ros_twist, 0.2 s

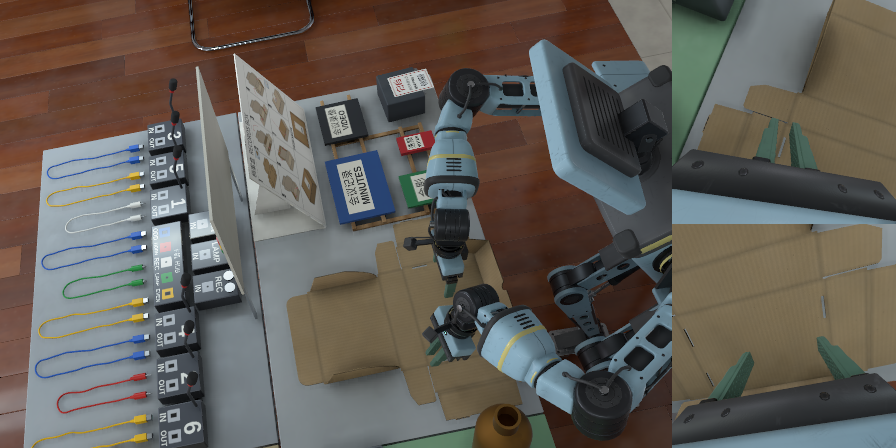R 518 -10 853, 7 1 -100, 0 -100 -1, 88. L 590 180 848, 43 7 -90, 11 -99 -2, 17. Base. Camera 773 824 2407, -2 -56 -83, -98 18 -10

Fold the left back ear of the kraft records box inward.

right_twist: {linear: {x: 0.053, y: 0.038, z: -0.111}, angular: {x: -0.05, y: -0.05, z: 0.01}}
right_gripper: {position: 0.104}
left_twist: {linear: {x: 0.078, y: 0.226, z: 0.016}, angular: {x: 0.06, y: -0.93, z: 0.34}}
left_gripper: {position: 0.000}
cmd_vel: {linear: {x: 0.000, y: 0.000}, angular: {z: 0.00}}
